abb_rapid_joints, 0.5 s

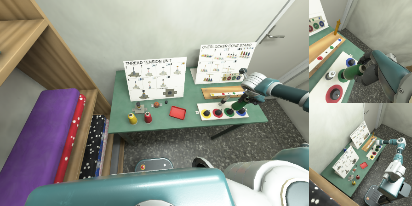R joints 89 81 -121 91 -130 71 -62, 416 -582 176, 0 0 -100, -1 -100 0, 35, tips 15 21 124, 24 71 125, 6 71 125, -11 43 56, -22 42 51. Torso joints 833. Base. Head -5 60. Camera 119 -12 758, 50 -4 -87, -9 -100 0
MoveAbsJ [89.4,81.1,-121.4,90.6,-129.8,70.7,-62.3], vmax, fine, tool0;
g_MoveTo 34.9;
Set_thumb [15.3,21.1,124.5];
Set_index [23.5,70.9,125.3];
Set_middle [5.8,71.0,125.3];
Set_ring [-10.5,42.6,55.6];
Set_little [-21.9,41.8,50.8];
Set_torso [833.4];
Set_base [0.0,0.0,0.0];
Set_head [-5.0,60.1];

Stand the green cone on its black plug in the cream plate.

MoveAbsJ [86.9,79.5,-122.1,88.9,-130.1,68.2,-60.2], vmax, fine, tool0;
g_MoveTo 19.9;
Set_thumb [14.4,32.1,122.5];
Set_index [22.9,65.8,124.3];
Set_middle [5.7,64.2,123.3];
Set_ring [-10.8,42.8,55.3];
Set_little [-21.4,41.8,50.7];
Set_base [0.0,-0.2,0.0];
Set_head [-4.9,60.0];
